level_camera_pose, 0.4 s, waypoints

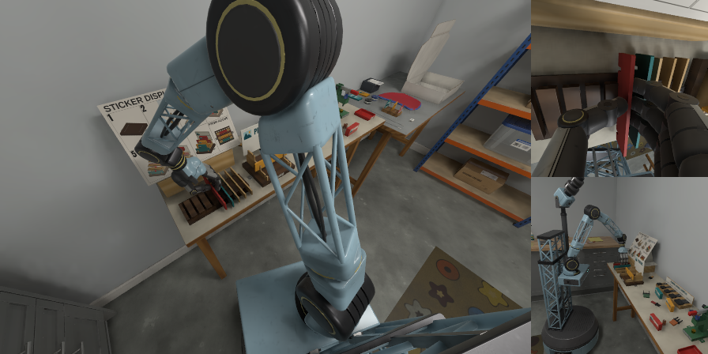R -239 591 477, 27 94 20, 75 -34 57, 0, tips 0 0 169, 30 23 179, 0 24 179, -30 24 179. Base. Camera 1508, 0 74 67, 100 0 0
R440648369527594520575466557000t500500500i500500500m500500500r500500500 B500500500

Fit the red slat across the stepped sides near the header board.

R448632373523594525563466570000t500505497i500497499m500497499r500497499
